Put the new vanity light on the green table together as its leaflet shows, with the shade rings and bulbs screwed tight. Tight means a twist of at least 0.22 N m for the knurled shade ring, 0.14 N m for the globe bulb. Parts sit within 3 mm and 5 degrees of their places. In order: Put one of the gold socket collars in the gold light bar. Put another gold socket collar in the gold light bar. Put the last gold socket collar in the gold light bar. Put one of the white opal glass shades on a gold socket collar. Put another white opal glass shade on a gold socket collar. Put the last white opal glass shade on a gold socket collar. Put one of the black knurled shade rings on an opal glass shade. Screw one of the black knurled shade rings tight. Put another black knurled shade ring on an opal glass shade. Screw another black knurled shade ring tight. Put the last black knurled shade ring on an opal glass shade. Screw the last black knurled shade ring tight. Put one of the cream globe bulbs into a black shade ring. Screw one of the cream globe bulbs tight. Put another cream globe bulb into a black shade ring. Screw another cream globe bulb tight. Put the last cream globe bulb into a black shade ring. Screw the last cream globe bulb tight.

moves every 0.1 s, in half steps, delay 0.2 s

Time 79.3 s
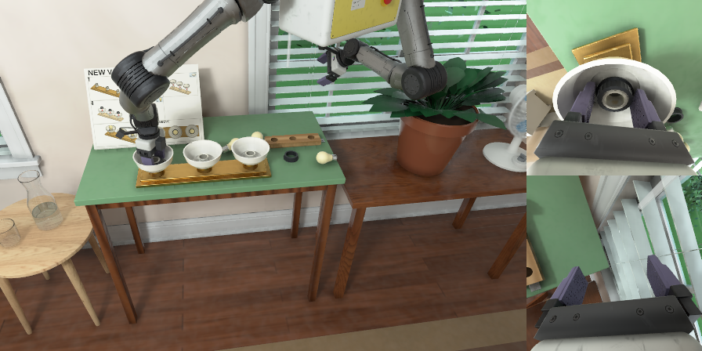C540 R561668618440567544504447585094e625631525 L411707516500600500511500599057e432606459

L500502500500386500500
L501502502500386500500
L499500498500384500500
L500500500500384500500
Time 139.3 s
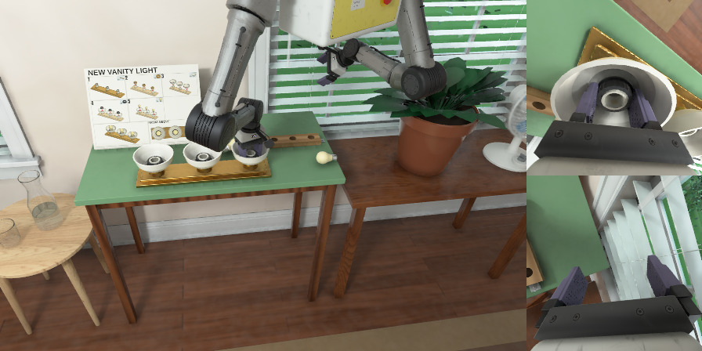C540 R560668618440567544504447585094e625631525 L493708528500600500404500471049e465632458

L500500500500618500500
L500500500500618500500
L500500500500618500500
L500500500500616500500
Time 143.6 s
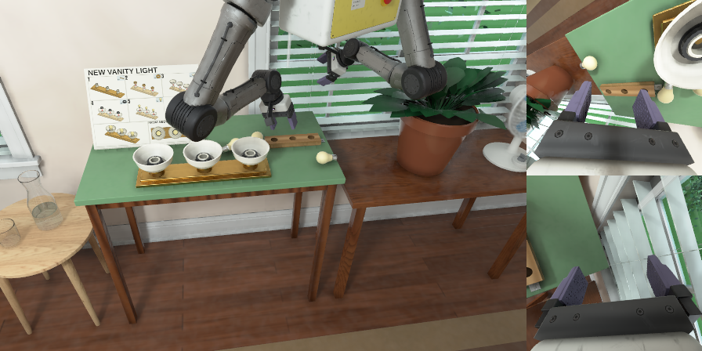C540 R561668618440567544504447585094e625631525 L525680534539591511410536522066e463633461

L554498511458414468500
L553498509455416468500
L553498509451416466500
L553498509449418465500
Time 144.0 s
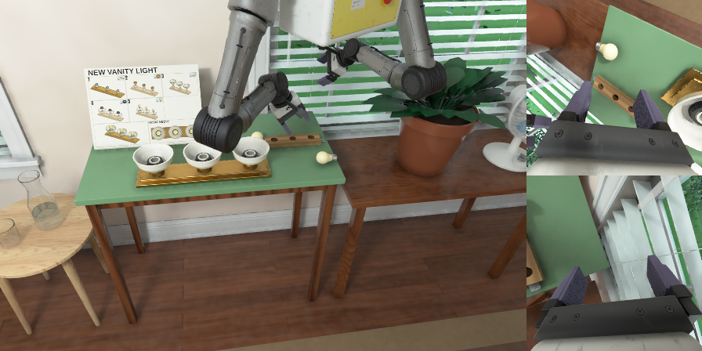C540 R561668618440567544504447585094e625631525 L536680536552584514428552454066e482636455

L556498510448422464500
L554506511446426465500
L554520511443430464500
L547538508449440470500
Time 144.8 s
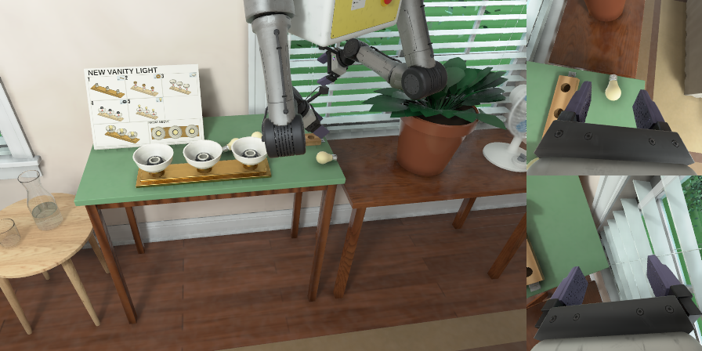C540 R561668618440567544504447585094e625631525 L556689540571567520523504403066e519636453

L506558501
L502538499
L500518500
hold
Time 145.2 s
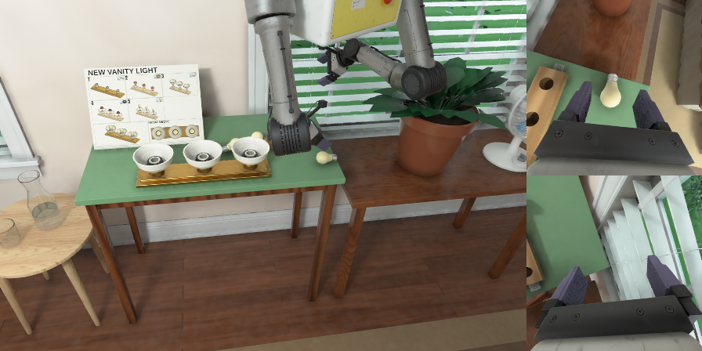C540 R561668618440567544504447585094e625631525 L559702541572567520527500404066e520638457

hold
hold
L506512501
L512528504500498500500
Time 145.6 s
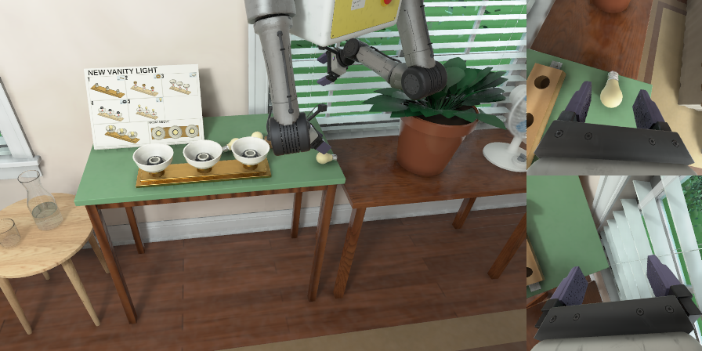C540 R561668618440567544504447585094e625631525 L559703541572567520527500404066e520638457

L518540505500496500500
L517544503
L511544502501498502500
L506540501
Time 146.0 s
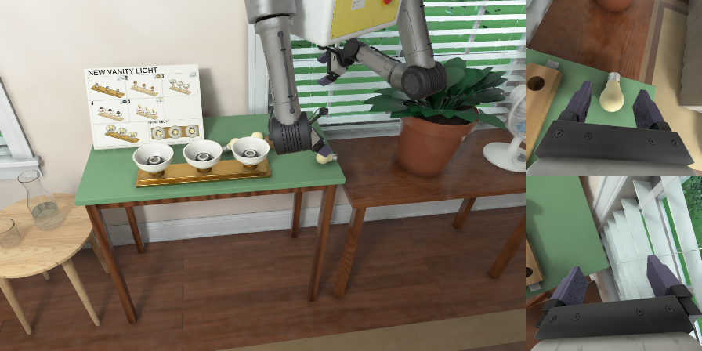C540 R561668618440567544504447585094e625631525 L561709541571567521528500404066e521639461

L502536499
L499530498498500501474
L498518501
hold
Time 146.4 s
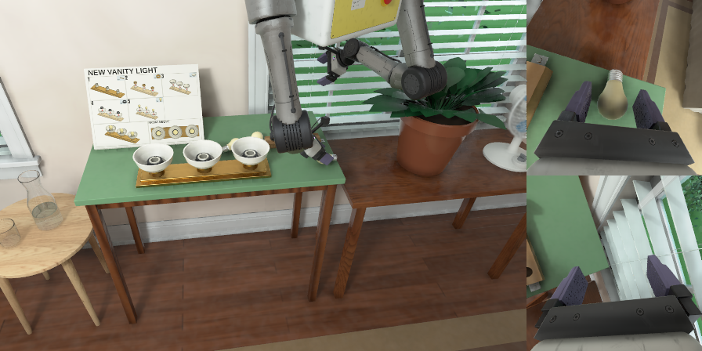C540 R561668618440567544504447585094e625631525 L563717541571567522529500404066e521641464

hold
hold
hold
hold
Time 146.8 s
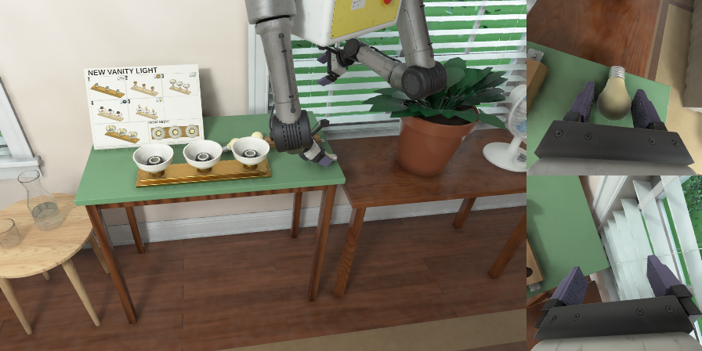C540 R561668618440567544504447585094e625631525 L562719542571567521529500404050e522641465

hold
L500500500500500500491
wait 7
L500502500
hold
hold
L500480500
L500452500
L502418499
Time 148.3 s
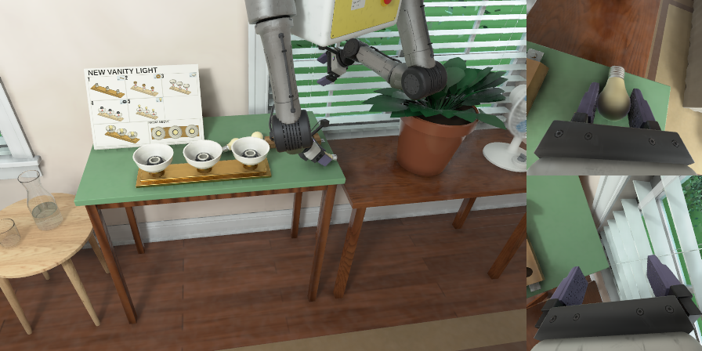C540 R561668618440567544504447585094e625631525 L562719542571567521529500404046e522641464

L496394498
L474386494495498503500
L444394490490496510500
L411422484483494517500e469492470
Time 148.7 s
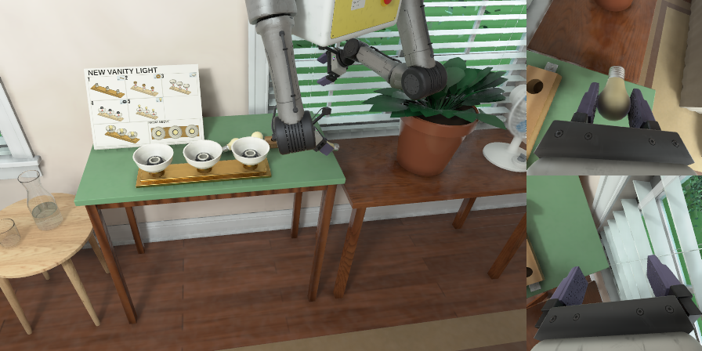C540 R561668618440567544504447585094e625631525 L562700541570568521529500404046e523637455

L386452480479494522500
L370478479477494526500
L365492478475492527500
L363496476475490527500
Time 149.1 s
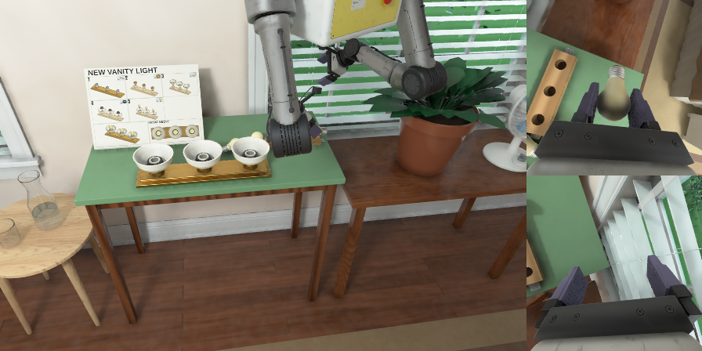C540 R561668618440567544504447585094e625631525 L542686538560579515534492406046e515636450

L363496476476490529500
L362496474477490531500
L361496476477490531500
L361494476477490531500e428502509
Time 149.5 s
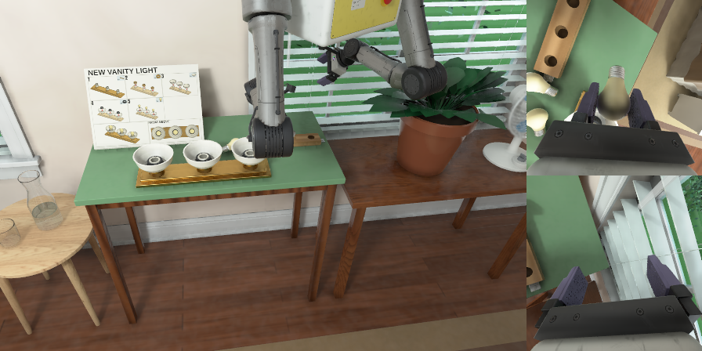C540 R561668618440567544504447585094e625631525 L514685533542591504542485411046e504637450

L362494477477490531500e426500510
L362494477479490532500e431496509
L363494476480488531500e434494510
L362492474481488533500
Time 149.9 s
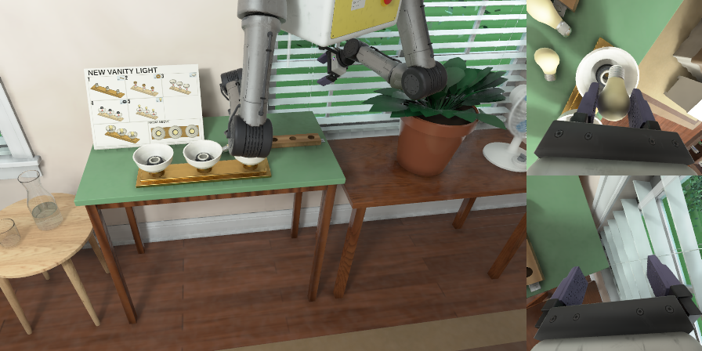C540 R561668618440567544504447585094e625631525 L486683528522597492552482417046e489637452

L362492474481490533500
L363490476481490533500
L363490476483490531500
L365490475484490533500e435480509
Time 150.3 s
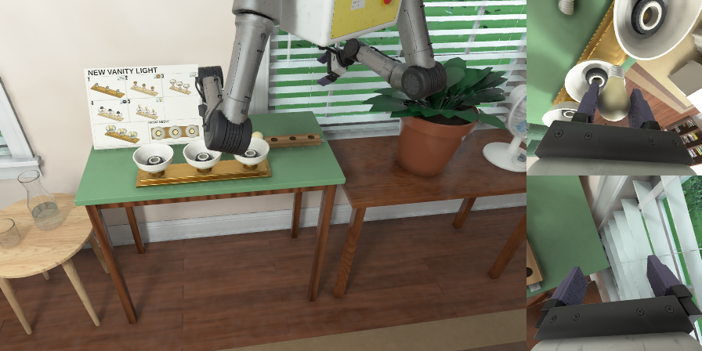C540 R561668618440567544504447585094e625631525 L457682523500598480563484424046e476635454

L365490475485490535500e436478510
L366490477487490534500e443480513
L376496480487490531500e451484517
L405520483491494526500
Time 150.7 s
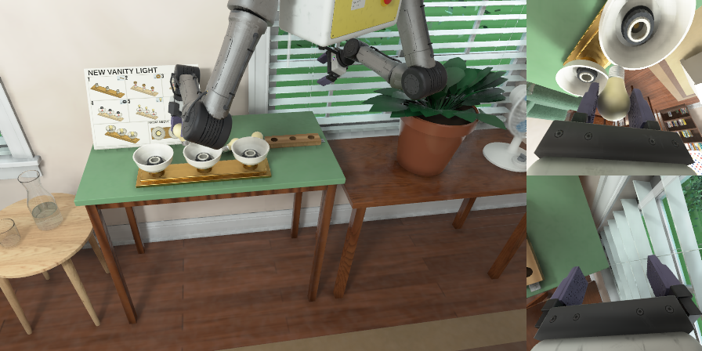C540 R561668618440567544504447585094e625631525 L429680519479593468571492431046e464631457

L440546488494498516500
L475558496499500508500
L493552500500500503500
L501532502
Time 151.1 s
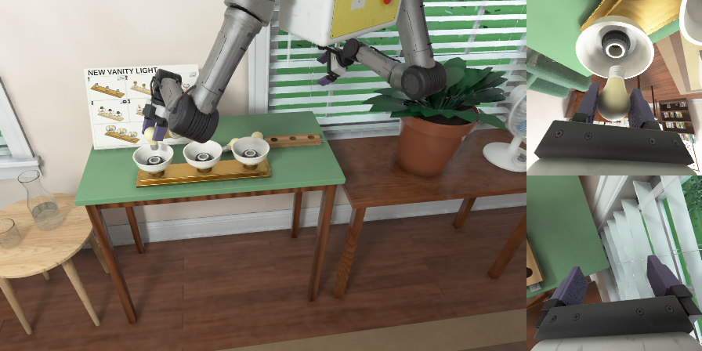C540 R561668618440567544504447585094e625631525 L411685515467586462575499434046e460631461

hold
hold
hold
L503504500
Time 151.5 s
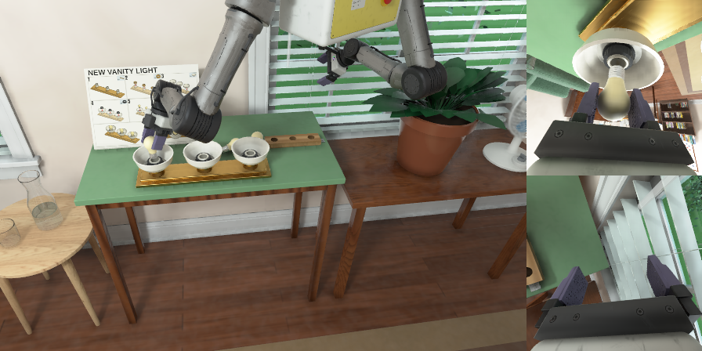C540 R561668618440567544504447585094e625631525 L411691516467586462575500434046e461632462

L502506499501500502500
L502510499
L500512500
L501516502
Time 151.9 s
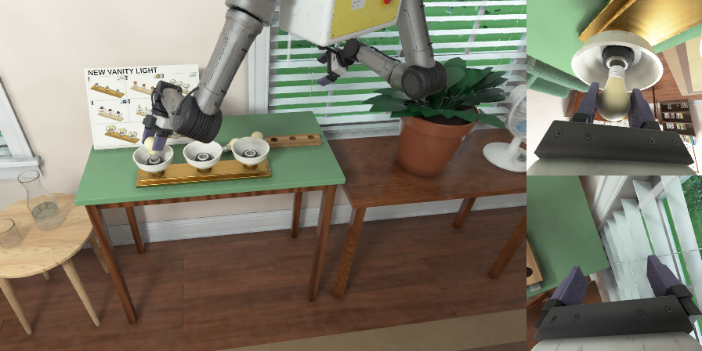C540 R561668618440567544504447585094e625631525 L411692515466586462575501434046e461632462

L500518500
L500518500
L500514500
L500508500
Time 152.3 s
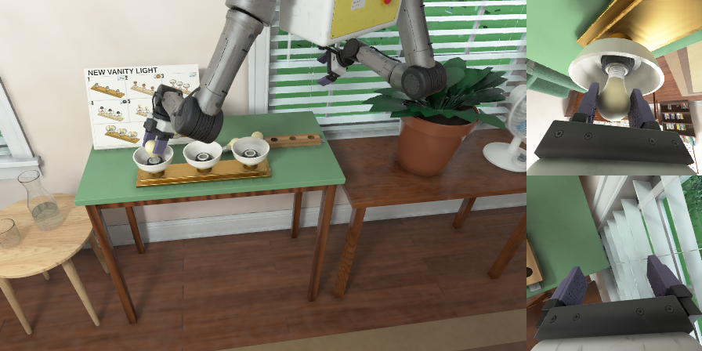C540 R561668618440567544504447585094e625631525 L411695515466586462575501434046e462633463

hold
hold
L500500500
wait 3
L500500500500500500511
hold
hold
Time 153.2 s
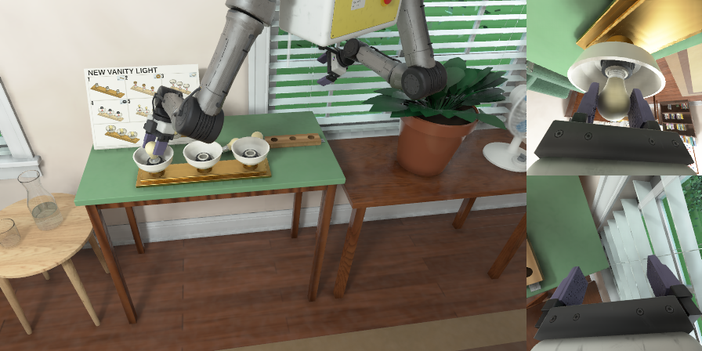C540 R561668618440567544504447585094e625631525 L411696516466586462575501434046e462633463

hold
hold
hold
L500502500508488501500
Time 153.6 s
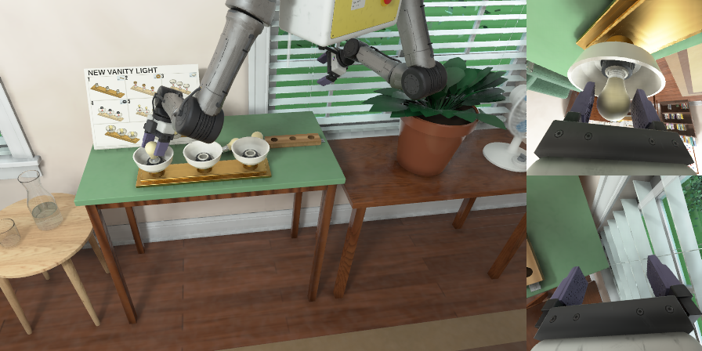C540 R561668618440567544504447585094e625631525 L411696516466586462575501434057e462633463

L500504500528458505500
L503506500545430505500
L503504500550416502500e550524509
L500502500548412498500
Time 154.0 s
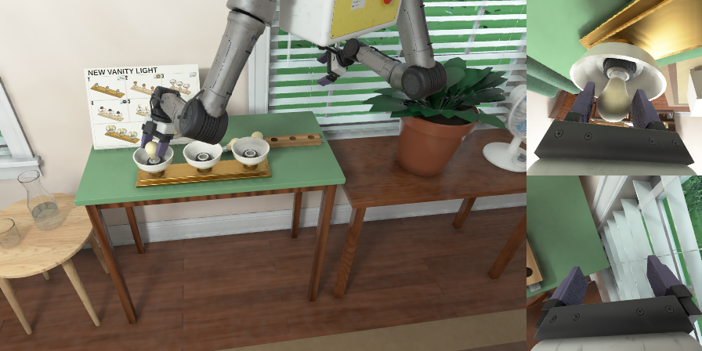C540 R561668618440567544504447585094e625631525 L411696516473592470590512458057e468636464

L498500501543412495500
L503502500538412491500
L503500500534410486500e535522544
L501500502527424486483e529520548
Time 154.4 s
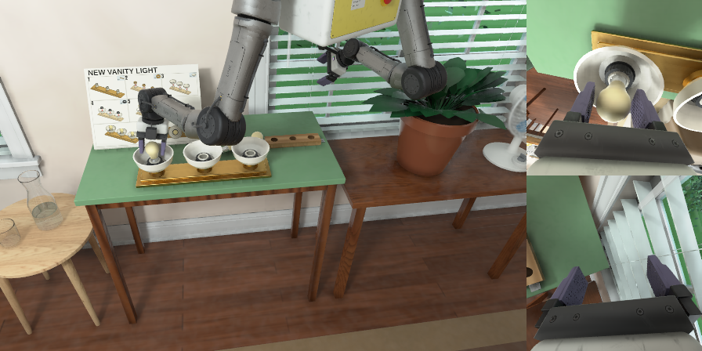C540 R561668618440567544504447585094e625631525 L411697516491599489596511524057e478641469

L498498501513458491500
L501500502505486497500
hold
hold
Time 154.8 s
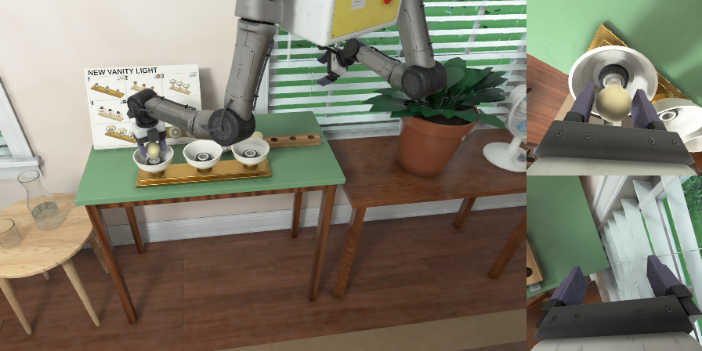C540 R561668618440567544504447585094e625631525 L411697516500600500582500557052e482644476

hold
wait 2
L500500500498548501490
L500500500498598501500
L500502500500620500500
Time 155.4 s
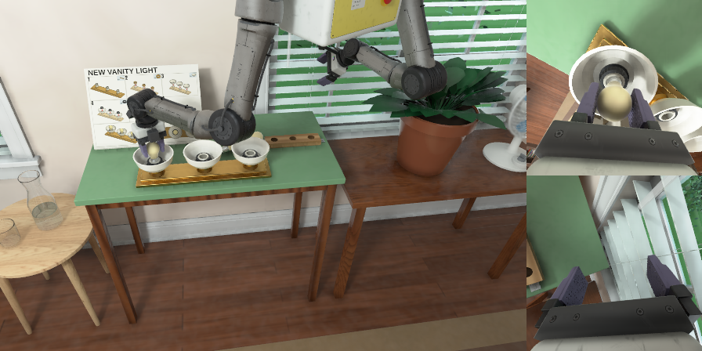C540 R561668618440567544504447585094e625631525 L411697516500600500583500555047e481643474

L500502500500620500500e447464439
L500500500500620500500
L500500500500620500500
L500500500501620502500
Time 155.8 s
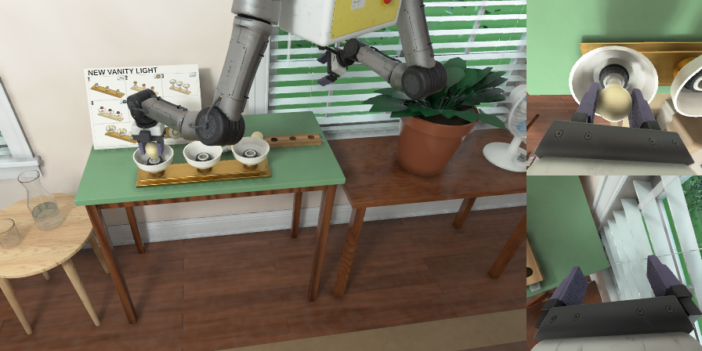C540 R561668618440567544504447585094e625631525 L411697516500600500597500474047e470636462

L500500500501620502500
L500500500501620502500
L500500500501620502500
L500500500501620502500
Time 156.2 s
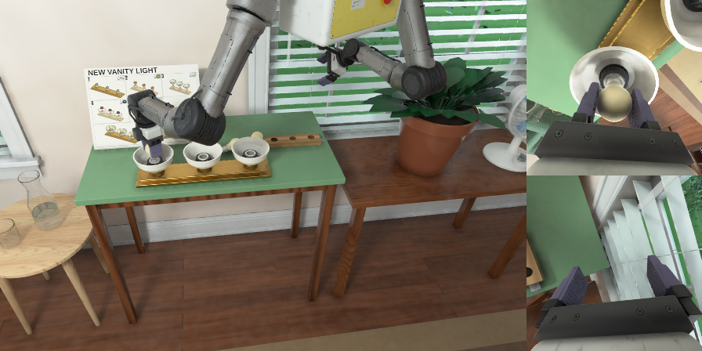C540 R561668618440567544504447585094e625631525 L411697516501600500543500410047e459627454

L500500500500620500500
L500500500500620500500
L500500500500620500500
L500500500500620500500
